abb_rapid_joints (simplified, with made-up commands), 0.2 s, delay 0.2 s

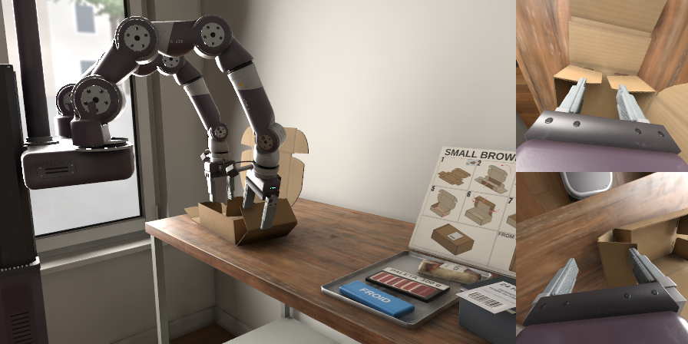R joints 19 37 39 83 36 35 -51, 429 -239 110, 0 35 -94, 0 94 35, 93. L joints -12 50 22 83 0 25 -78, 481 95 88, 1 0 -100, 100 -1 1, 57. Torso joints 859. Base. Camera -128 -1233 411, 49 86 -16, 87 -50 -3
T_ROB_R: MoveAbsJ [19.0,36.5,38.6,82.6,35.7,34.7,-50.8], v10, fine, tool0;
T_ROB_R: g_MoveTo 93.2;
T_ROB_L: MoveAbsJ [-12.4,49.7,21.8,83.3,-0.2,24.6,-78.1], v10, fine, tool0;
T_ROB_L: g_MoveTo 56.8;
Set_torso [858.6];
Set_base [0.0,0.0,0.0];

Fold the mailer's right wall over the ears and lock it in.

T_ROB_R: MoveAbsJ [12.4,37.1,41.7,82.0,44.1,32.7,-52.8], v150, fine, tool0;
T_ROB_R: g_MoveTo 83.3;
T_ROB_L: MoveAbsJ [-12.3,51.0,22.0,82.6,0.0,24.6,-78.2], v30, fine, tool0;
T_ROB_L: g_MoveTo 58.2;
Set_base [-0.1,0.0,0.0];
